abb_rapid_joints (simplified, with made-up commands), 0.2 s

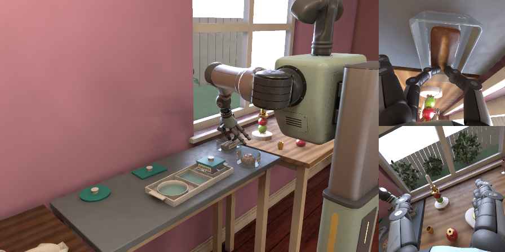R joints -36 4 83 136 -59 13 159, 317 -521 274, 100 -4 -7, -6 -95 -30, 126, tips 0 -75 145, 23 74 147, 0 74 147, -23 74 147. L joints 93 -12 -122 55 -43 24 -3, 597 -174 56, 3 -32 -95, 99 14 -1, 4, tips 0 13 144, 23 -100 131, 0 -9 145, -23 -98 133. Torso joints 755. Base. Camera -482 1011 631, 74 -61 -30, -64 -77 -1
T_ROB_R: MoveAbsJ [-35.5,3.7,82.6,135.8,-59.1,13.4,159.4], v10, fine, tool0;
T_ROB_R: g_MoveTo 126.1;
T_ROB_R: Set_thumb [0.0,-75.3,145.1];
T_ROB_R: Set_index [23.0,73.7,146.7];
T_ROB_R: Set_middle [0.0,73.7,146.7];
T_ROB_R: Set_ring [-23.0,73.7,146.7];
T_ROB_L: MoveAbsJ [93.2,-12.3,-122.5,55.1,-43.0,23.8,-2.7], v10, fine, tool0;
T_ROB_L: g_MoveTo 4.5;
T_ROB_L: Set_thumb [0.0,12.9,144.4];
T_ROB_L: Set_index [23.0,-100.4,131.2];
T_ROB_L: Set_middle [0.0,-9.3,145.3];
T_ROB_L: Set_ring [-23.0,-98.3,132.9];
Set_torso [754.8];
Set_base [0.0,0.0,0.0];

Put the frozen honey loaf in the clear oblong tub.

T_ROB_R: Set_index [23.0,73.6,146.8];
T_ROB_R: Set_middle [0.0,73.6,146.8];
T_ROB_R: Set_ring [-23.0,73.6,146.8];
T_ROB_L: MoveAbsJ [94.4,-11.7,-121.7,56.4,-43.7,23.9,-2.3], v60, fine, tool0;
T_ROB_L: g_MoveTo 9.6;
T_ROB_L: Set_thumb [0.0,14.1,144.9];
T_ROB_L: Set_index [23.0,-102.7,128.9];
T_ROB_L: Set_middle [0.0,-13.1,146.8];
T_ROB_L: Set_ring [-23.0,-102.9,129.3];
Set_base [-0.1,0.0,0.0];
